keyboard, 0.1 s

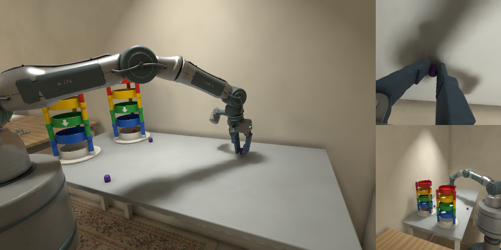R 199 371 837, 13 98 15, -76 0 66, 20. Base. Camera 397, -2 28 96, 100 6 0

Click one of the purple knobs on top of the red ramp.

> x19 B 0 29 0.0
